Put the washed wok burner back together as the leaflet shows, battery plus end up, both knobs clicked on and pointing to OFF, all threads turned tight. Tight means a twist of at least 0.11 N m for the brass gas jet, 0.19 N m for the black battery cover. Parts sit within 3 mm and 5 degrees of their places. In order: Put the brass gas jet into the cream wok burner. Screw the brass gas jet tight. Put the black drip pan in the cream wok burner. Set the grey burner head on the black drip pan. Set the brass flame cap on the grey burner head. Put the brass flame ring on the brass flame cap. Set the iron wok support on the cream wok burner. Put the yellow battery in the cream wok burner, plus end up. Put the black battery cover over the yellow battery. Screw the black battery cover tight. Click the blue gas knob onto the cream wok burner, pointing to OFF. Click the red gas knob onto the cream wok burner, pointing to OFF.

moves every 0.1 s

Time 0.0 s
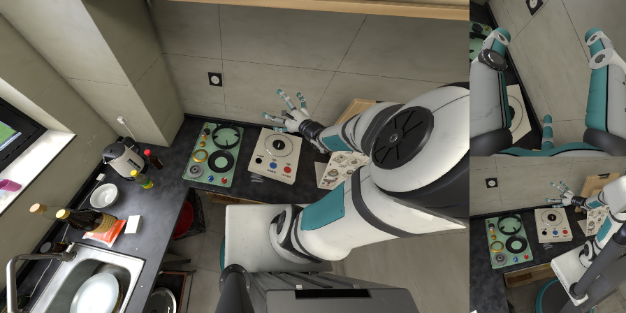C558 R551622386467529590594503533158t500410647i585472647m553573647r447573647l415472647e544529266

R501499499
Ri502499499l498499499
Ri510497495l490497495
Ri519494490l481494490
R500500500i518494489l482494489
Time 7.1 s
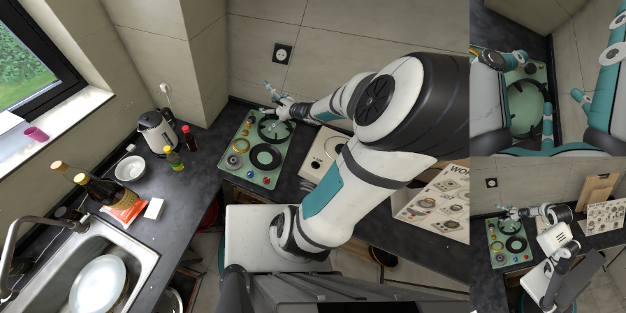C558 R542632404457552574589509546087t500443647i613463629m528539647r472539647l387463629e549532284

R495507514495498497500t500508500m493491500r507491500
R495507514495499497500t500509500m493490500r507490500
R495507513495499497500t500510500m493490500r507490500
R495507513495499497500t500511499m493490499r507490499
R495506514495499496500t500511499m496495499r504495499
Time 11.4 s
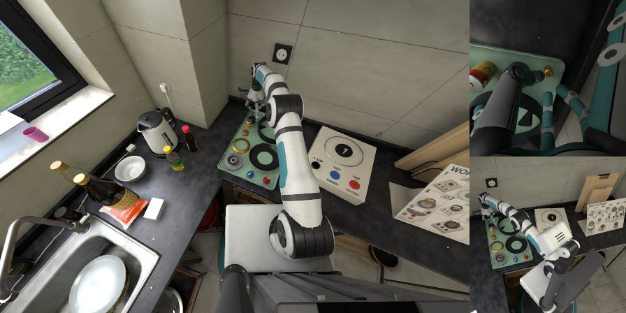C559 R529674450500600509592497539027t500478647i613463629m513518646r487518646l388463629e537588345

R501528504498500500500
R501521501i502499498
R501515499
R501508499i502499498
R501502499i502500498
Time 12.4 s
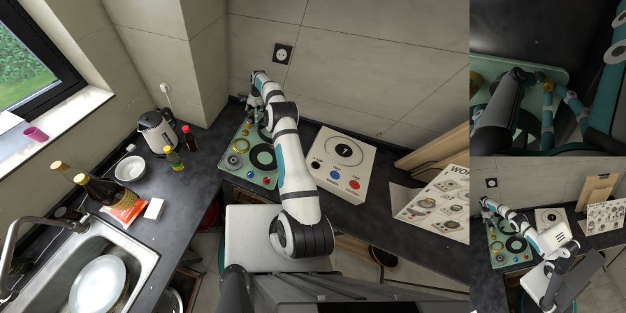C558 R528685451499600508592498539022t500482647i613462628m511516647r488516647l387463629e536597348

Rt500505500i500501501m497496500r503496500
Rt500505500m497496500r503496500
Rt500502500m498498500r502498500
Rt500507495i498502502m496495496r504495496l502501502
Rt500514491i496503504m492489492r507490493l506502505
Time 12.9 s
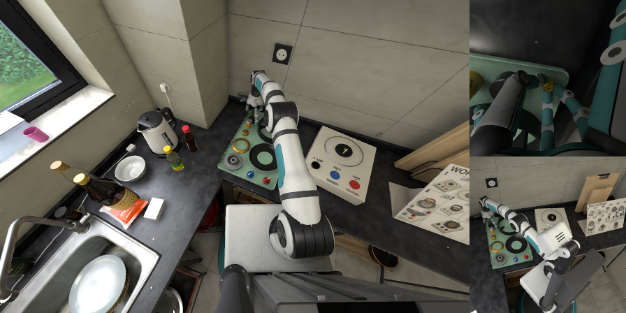C558 R528685451499600508592498539014t500485647i613462629m509513647r491512646l387463629e536597348

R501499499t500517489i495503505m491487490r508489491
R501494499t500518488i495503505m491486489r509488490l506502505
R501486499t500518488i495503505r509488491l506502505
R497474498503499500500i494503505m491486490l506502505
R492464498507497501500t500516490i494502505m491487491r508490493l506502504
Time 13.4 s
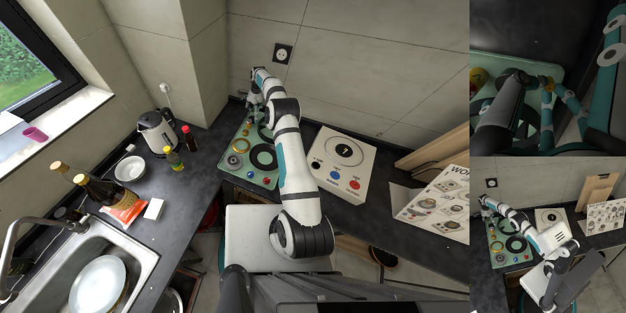C559 R528679451499600509592497540011t500488645i607465634m510513646r491509644l397467637e536592346

R491457494510496501500t500512493i494502505m491487492r507495496l506502504
R493455490512497501500t500511494i494502504r507498497l507502504
R496454486514498501500i494502504m490486491r507499498l507502504
R501455481514498501500t500510494m490485489r505501499l506502503
R505456477514499501500i495502503m490484489l505502503
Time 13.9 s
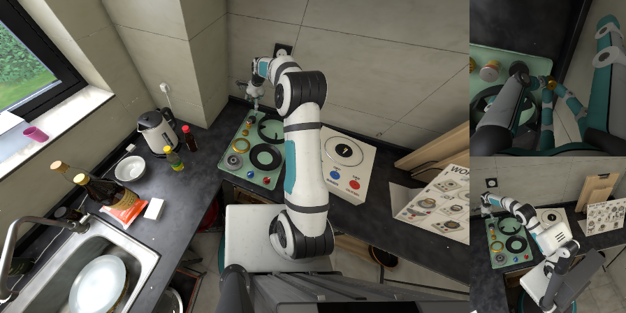C559 R525653446497594535590487543010t500489645i598468641m510514647r493508644l407470643e536562331

R512456473515500501500l504501502
R518457469515501501500
R526460467515502501500i497501502r505501499
R533463466516504501500
R536467468515505500500
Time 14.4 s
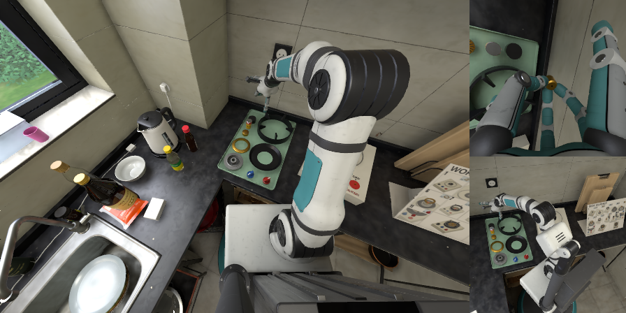C558 R537631430497579561591477533010t500489645i593470644m511514647r494508644l410471645e541539303

R537471472512505499500m489483488r506502498
R533479479509505499500t501510494m489482487r506501498
R526485485507504499500t501509495i500500499m489483488r505502499
R516491491504503499500t501511493m488482486r505499498
R507495496t501509494i499500500m488483487r504501499
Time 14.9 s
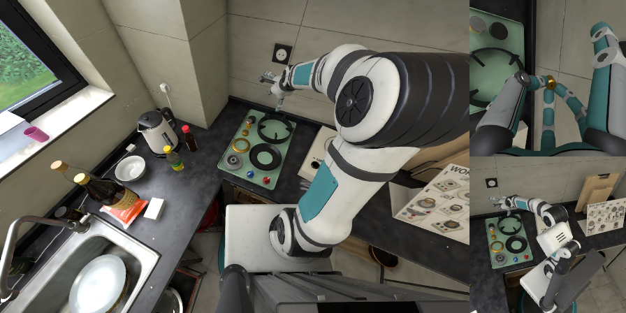C558 R550623422503570571593472524011t500488645i592470644m511514647r495510644l410471645e544532287

Rt501510494i497501501
Rt501510494m489484488r503500500
hold
Rt501511493r501498499 B499500496
Rt501511494 B498499484
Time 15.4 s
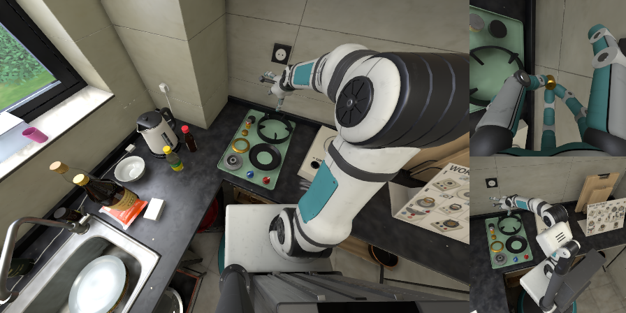C558 R551623422504570571593471524011t500487645i589471645m509513646r496511644l410471645e544532286

Rt501511494m491483489r501498499 B496498468
R502499499t501511493r501498499 B494497454
Rt501512493m492483489r500498499 B492496442
Rt501512493 B490496434
Rt501512493 B490496430
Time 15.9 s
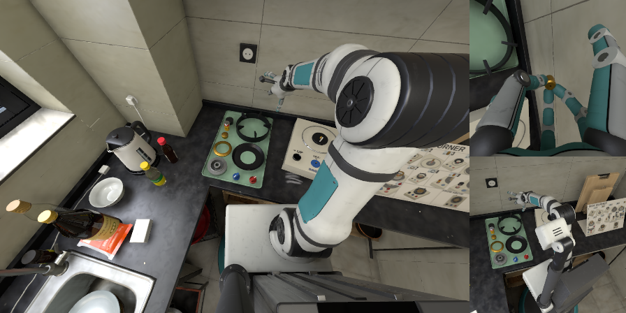C558 R551623422504570571593472523011t500487646i589471645m509513645r494510644l410471645e543532287

Rt501512493r500499500 B490496430
Rt501512493 B491496434
Rt501512493 B492497442
R501499499501500500500t501512493 B493498453
Rt501512493m492482489 B495498466
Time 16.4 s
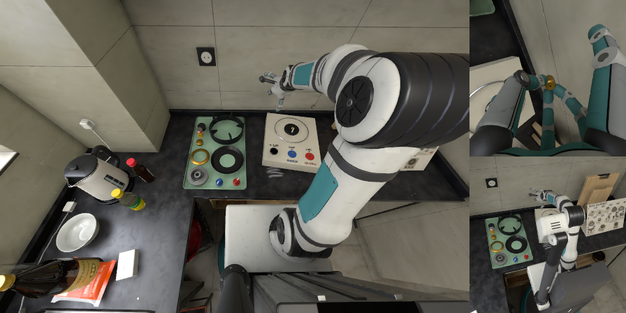C558 R551623422503570572593472523011t500487646i589471645m509513645r494510645l410471645e543532287

Rt501512493 B498499482
Rt502513493r500499500
Rt502513492m493482488
R500499499t502513492
Rt502513492r500499499
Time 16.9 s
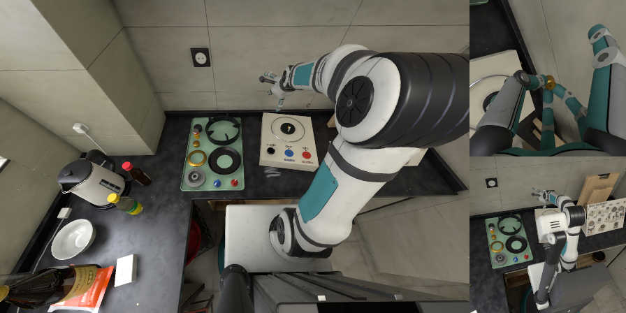C558 R551623422503570572593471523011t500487646i589471645m509513646r493510645l410471645e544532286

Rt502513492
Rt502513492r499499500
Rt502513492r499500500
Rt502513492
Rt502510494i499500501m493485490r498502501l501501500
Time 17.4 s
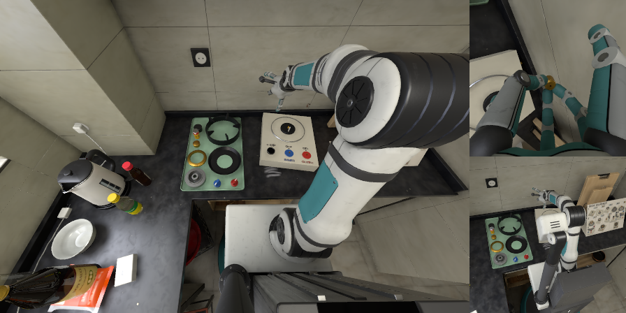C558 R551623422503570572593471523012t500487646i589471645m509513646r492510645l410471645e544532286

Rt501507496m494489493r503496497
R509505494496498497500t501507496r503496497
R521514487488495493500t501508496m495489494
R532522480481492492500t501509495m496488493r499499500
R538528476476491492500t501512493i501500500m495486492r500498499
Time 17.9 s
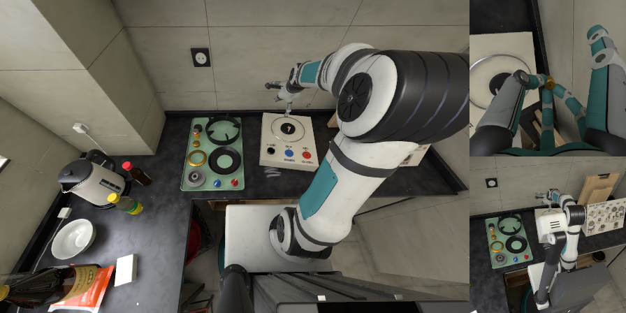C558 R561630415505582556587469538011t500486646i588471646m509513645r493509644l411472645e546533289

R537532476472491495500t502514492m494485491r502496498
R533535478470491499500t502515491m493483490r504495496
R528538482471489502500t502517489i500500499m492482488r505494495
R522541485474486503500t502519488i501500499m491480487r506493495
R513539490482489502500t502518488i500500499m490480486
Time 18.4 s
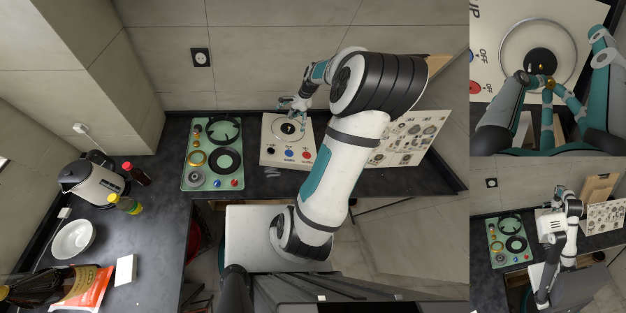C558 R575652404498599510576495565009t500487645i590471645m510512646r494507642l411472645e554542307

R505532495t502518488
R501520498499499500500t502515491i499500500m490482488r503497498
R500508498500500500500t502513492m491484489r501499499
R500501499t502512493r501500500
Rt502512493
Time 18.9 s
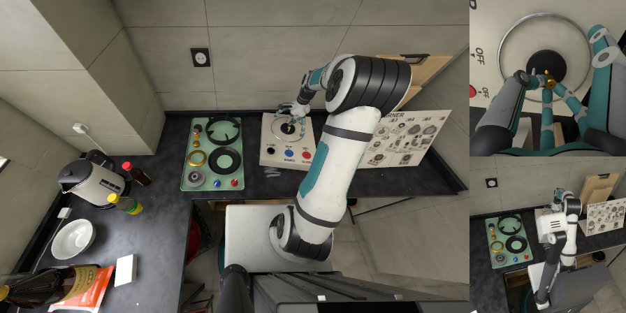C558 R576659403497600506574498567010t500487645i589471645m510512646r494507643l411472645e556546313

Rt502512493
Rt502512493
Rt502512493
R500499500t502512493
Rt502512493m490484489
Rt502512493
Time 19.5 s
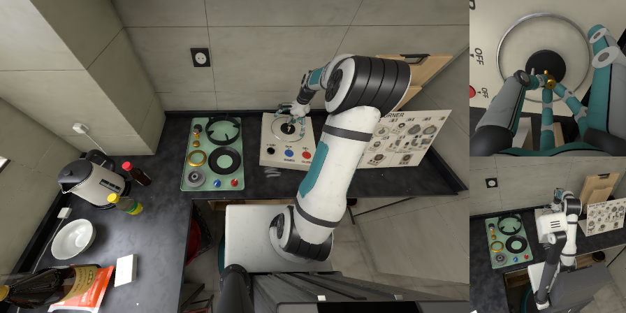C558 R575659404497600506574498567010t500487646i589471645m510512646r494508644l411472645e556547313

Rt502512493
Rt502512493
Rt502512493
R499500498501500500500t502512493
R498501497t502512493
R498502498501500500500t502512493m490483488
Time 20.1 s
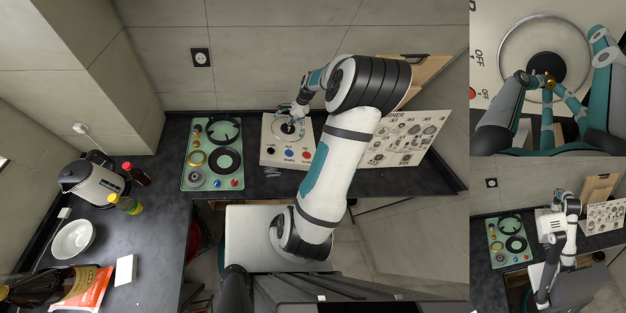C558 R575660403497600507574497567010t500487646i589471645m510513646r494508644l411472645e555546313

R499504499t502512493r503499498
R500505499t502512493
R501505499t502512493r503500499
R501505499t502511493r502500499
R500499499t502511493
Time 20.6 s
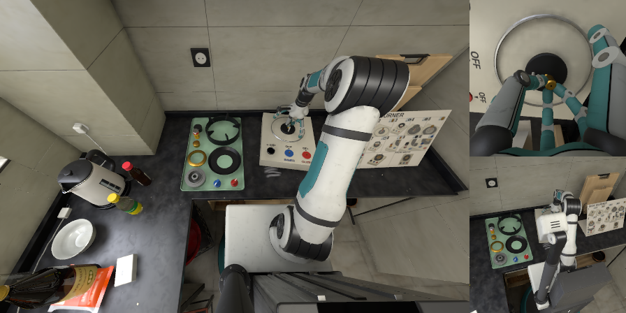C558 R575662404497600508574497567010t500487645i589471645m510513646r494508643l411472645e556547314

Rt502513492m489482486r503498498
Rt502513492
Rt502513492
Rt502513493
Rt502513493
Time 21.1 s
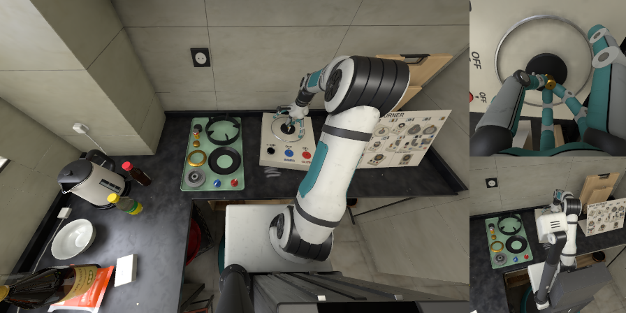C558 R575662403497600508574497567010t500486646i589471645m509512645r494508643l411472645e555547314

Rt502513493m490482488r503499499
R501496499t502512493m491483489r502500500
R501491499t502512493
R501491499t502512493
Rt502512493
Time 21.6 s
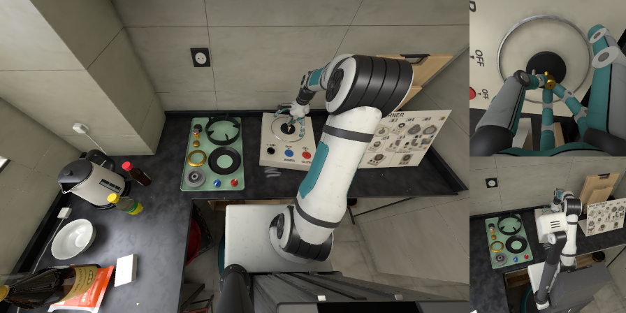C558 R575659403497600508574497567010t500486646i589471645m509512645r494509644l411472645e555546313

Rt502512493
Rt502512493
Rt502512493m492483489
R500500500t502512493
R500501501499500499500t502512493
R500503501t502512493r502499499
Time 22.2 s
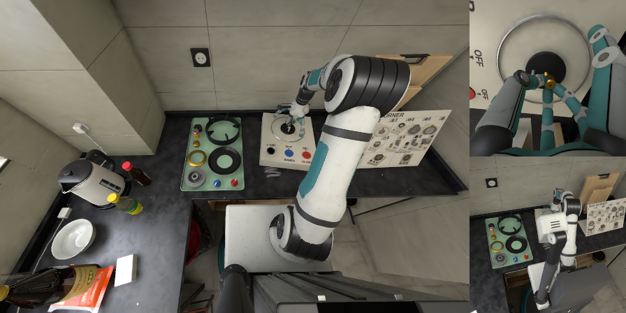C558 R575660404498600507574497567010t500486646i589471645m509512645r494509644l411472645e555546313

R500504500t502512493
R500504499t502512493
R500504499t502512493
R501505499t502512493
R501506498t502513492m491482488r503498498
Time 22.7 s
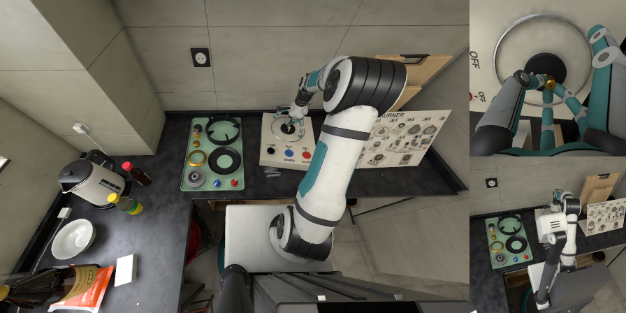C558 R575662404498600507574497567010t500486646i589471645m509512645r494508644l411472645e555547315

R500498499t502516490m490480486r504496497
Rt502516491
R500499499t502516490
Rt502516490
Rt502516490m489481486
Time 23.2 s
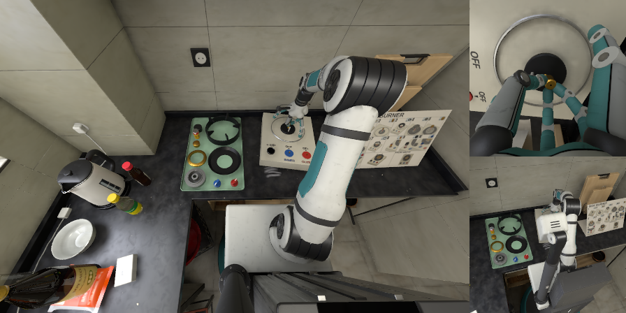C558 R575662404498600507574497567010t500486646i589471645m510512645r495508643l411472645e555547314

Rt502516490
R501497498t502512493i500500501m491483489r501500500
R501492498t502512493
R501490498t502513493
Rt502513493r501499499
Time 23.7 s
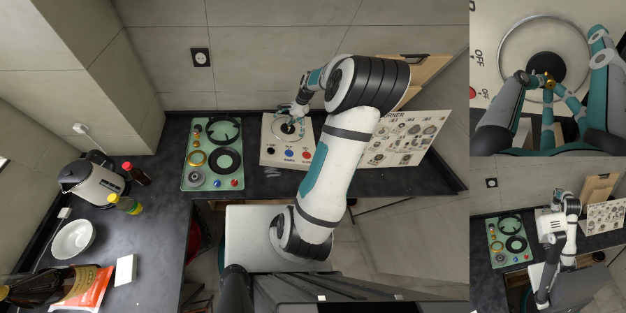C558 R575659403498600507574497567010t500486646i589471646m510512646r494508644l411472645e555546313

Rt502513493m491484489
Rt502513492
Rt502513492
Rt502513492i500500499
R501501499501500500500t502513492
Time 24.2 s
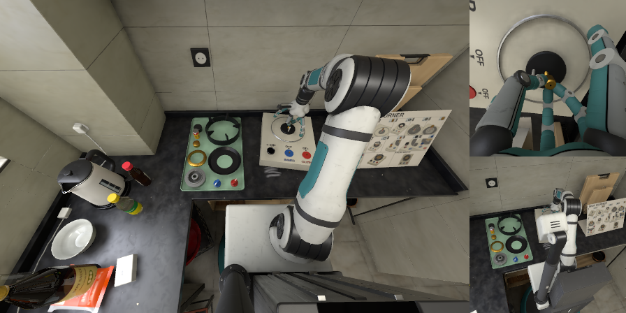C558 R575660404498600507574497567010t500486646i588471645m510512646r494509644l411472645e555546313

R501503499t502513492
R500504499501500500500t502513492
R500505499t502513492
R500505499t502513492
R500505499t502513492m492483489
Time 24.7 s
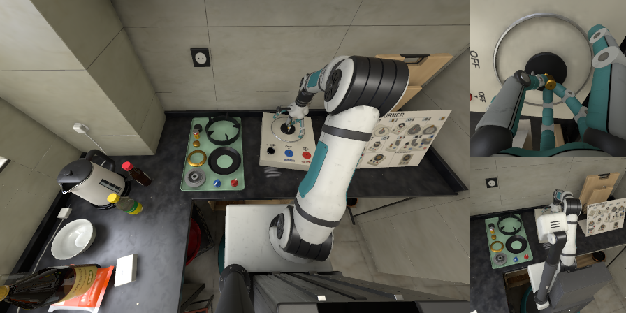C558 R575662404498600508574496567010t500486646i589471645m510512646r494509644l411472645e555547314

R500499499t502513491m492483488r502498498
Rt502514492m491482488r502497498
Rt502514491
Rt502514491
Rt502515491
Rt502514491
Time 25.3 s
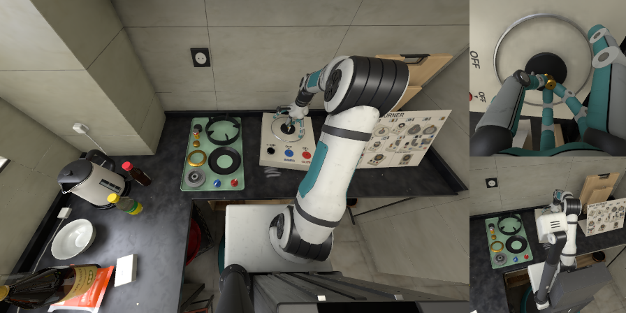C558 R575662404498600508574496567010t500486645i589471645m510512646r494508643l411472645e555547314

Rt502513493m492483489r501499500
R501495499t502512493
R501490499t502512493r501499499
R500491499t502513492
R500496499t502513492
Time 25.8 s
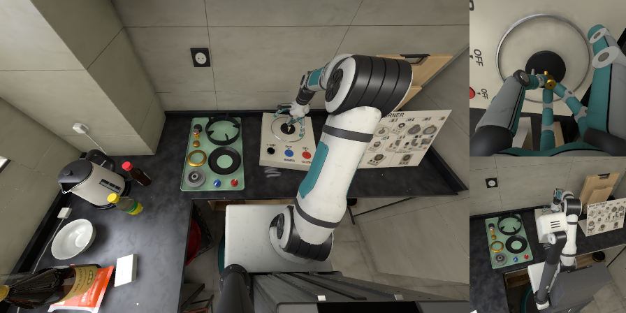C558 R575659404498600508574496567010t500486646i589471645m510512646r494508643l411472645e555546313

Rt502513492
Rt502513492
R501499499500501501500t502513493
R502501497501507508500t502513493
R504504494503515516500t502513492
R504503495503514514500t502515491m491483488r502497498
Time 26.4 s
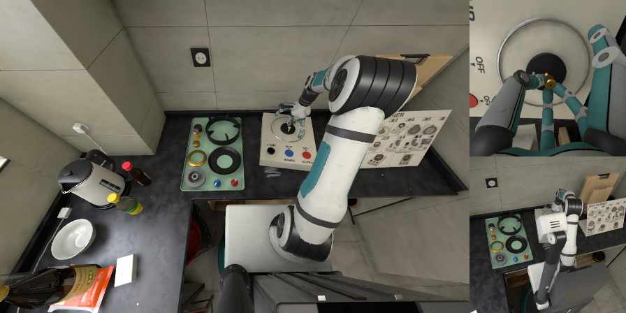C558 R575660403491599509579502561010t500486646i589471645m510512645r494508643l411472645e558546312

R503500497t502517489m490481486r503496497
R500499499t502513492m492484489r501499499
Rt502513492
Rt502513493
Rt502513492
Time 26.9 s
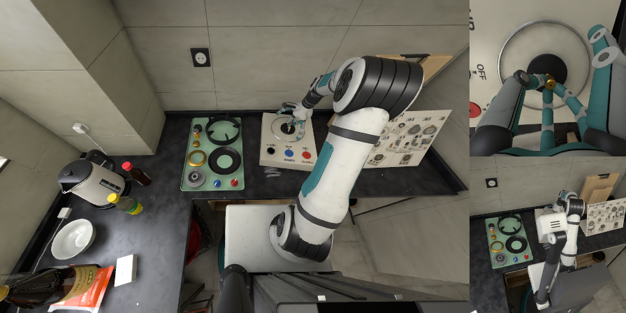C558 R576661402483598512584508554010t500486646i589471645m510512645r494508643l411472645e559546312

R500499499500500501500t502513492
R500501499500500502500t502513492
R501503499499500502500t502513492
R501504499t502513492
R501504499500500501500t502513492
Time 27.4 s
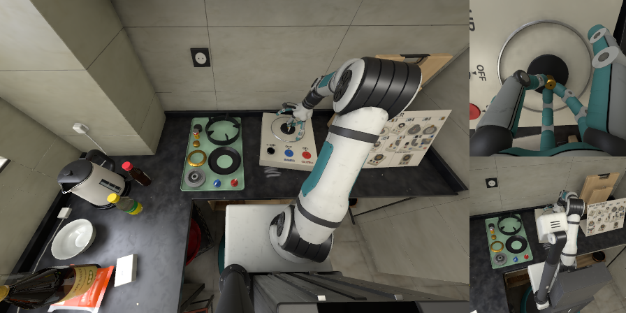C558 R576662402481598511584510554010t500486646i589471645m510512645r494508643l411472645e560547313

R500505498t502513492
R500505499t502513492
R500505499t502513492
R500503499t502513492
R500499499t502514492m491483489r502499499
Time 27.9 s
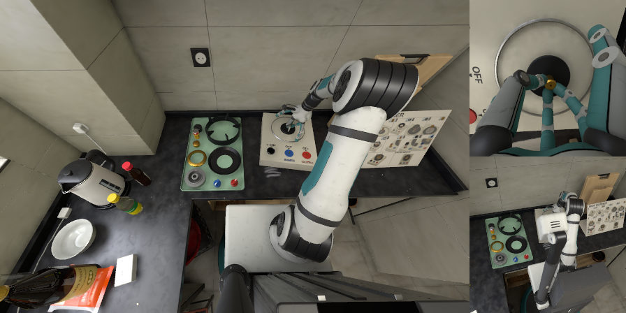C558 R576665402480597512584511554010t500486646i589471645m510512645r494508643l411472645e560548314

Rt502515491m490483488r502498499
Rt502515491
Rt502515491
Rt502515491
Rt502515491
R500499499500501500500t502513492m491484489r501499499
R500499498500513500500t502513492
R499499497500529500500t502513492
R497499496501538500500t502514491
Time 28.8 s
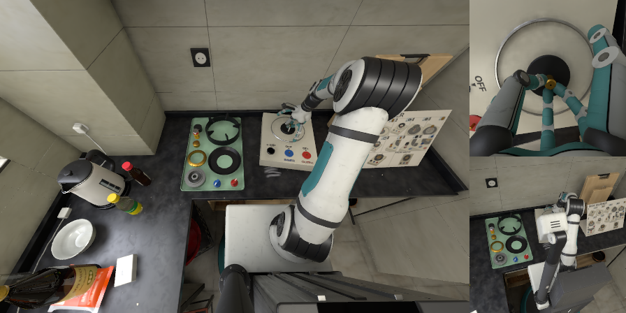C558 R575665402483597515593511535010t500486646i589471645m511511645r495508643l411472645e559546312

R497499497501539500500t502516490m489483488r502497498
R497499498500538500500t502518488m488481486r503496497
R497499498500537500500t502519488m487480485r503495496
R498499499500527500500t502519488r503495497
Rt502519488
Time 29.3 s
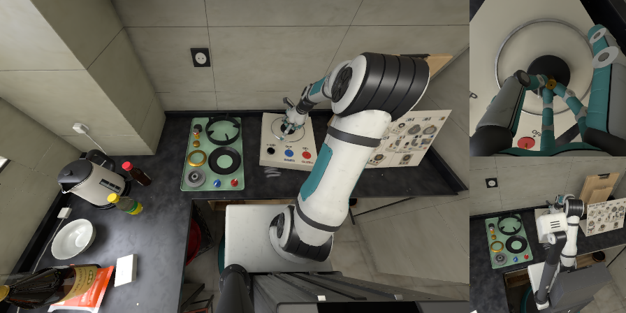C558 R574665402496597523595510471009t500487645i589471645m511512645r495507642l411472645e555543308

Rt502518488r502497498
Rt502512493i500500501m490484489r500501501
Rt502511493m491486490
Rt501505497i499500500m496493496
R500498499t500501500i499500500m500499500r500499499
Rt500500499i500500499m500501500r500500499
R500497499t500500499m500500499
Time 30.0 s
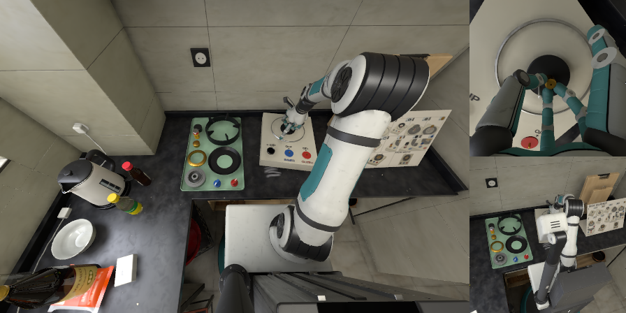C558 R574664402497597523595510469012t500485646i588471645m512513646r494508643l411472645e555543308

R500491500502498499500t500500499m500500499
R500483500504493498500t500498500i504499499m501501500r498503501l497499499
R499483500507483494500t500493500i507498497m503505500r495507501l493498497
R498489501511473490500t500490501i514496492m505508501r492511503l487496493
R498494502513471490500t500491501i515495490m504508501r492511503l487495492
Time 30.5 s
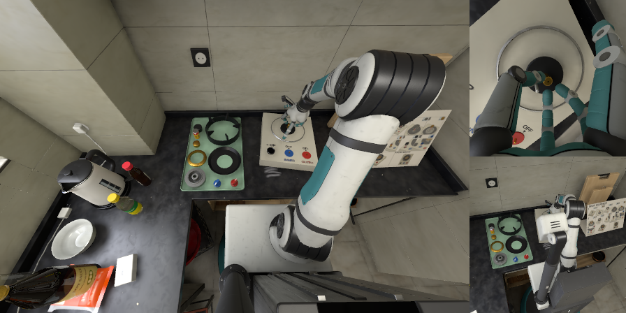C558 R574658403499595532600504494025t500478646i596469641m514517646r490514644l404469642e553539302

R498495502512473491500i514495490l488495491
R498496503511475491500t500497500i510497492r497504501l489496491
R498496504510477491500i506498495l492497493
R497496504509479492500i504499497r499501500l495499495
R497496505509479493500l497499498
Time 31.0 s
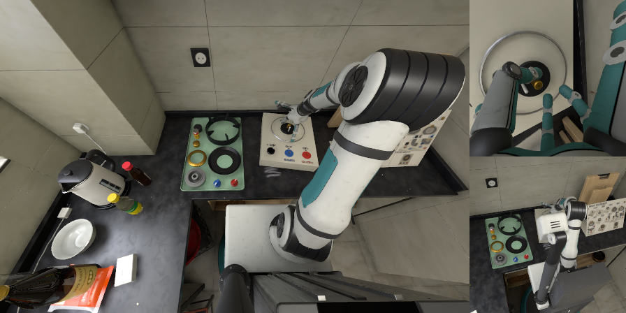C558 R572656405495587549591484537039t500472646i612464630m517522647r484522646l389464630e553537298

R496497506509479493500
R496497506509479493500
R496497507509479493500
R496497507510478492500
R495496508510477492500
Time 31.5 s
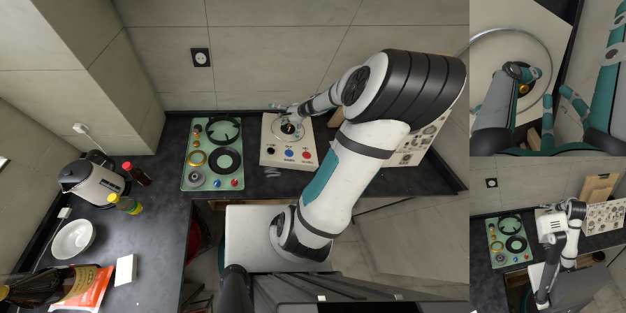C558 R569655410485579559567465565039t500472646i613463629m517523647r484522646l387463629e555538299

R494496509511475491500
R494497511512472490500
R494498511514469489500
R494498511515466488500
R495498510515465488500
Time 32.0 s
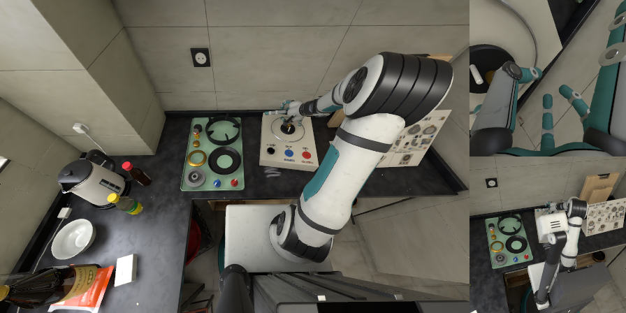C558 R565653416466570563518439577039t500472646i613463629m517523647r484522646l387463629e559542305

R496500509515465488500
R497501507515466488500
R498503505515466488500
R499504503514467489500
R499509502511475492500
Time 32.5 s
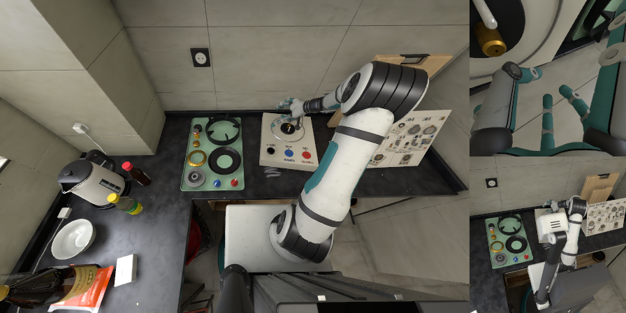C558 R563655419443564551458424550039t500472646i613463629m517523647r484522646l387463629e566550315

R500516501506487496500
R498515497502495498500
R494507490
R497500485
R507499484
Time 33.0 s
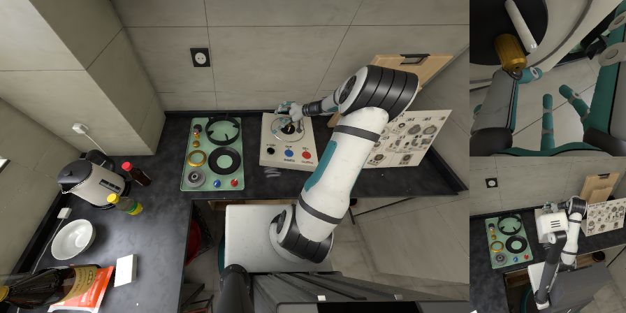C559 R562660417440564547449423539039t500473646i613463629m517523647r484522646l387463629e568553317

R515501481
R517500480
R517500480t500498501
R517500480499502501500t500497501
R517501486
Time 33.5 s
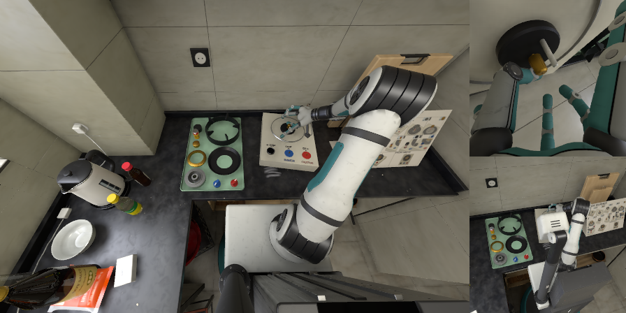C559 R571660409439564548449423538039t500473646i613463629m517523647r484522646l387463629e572552313

R515501499t500497501
R505500513
R488499524
R473499525t500501500
R467499519
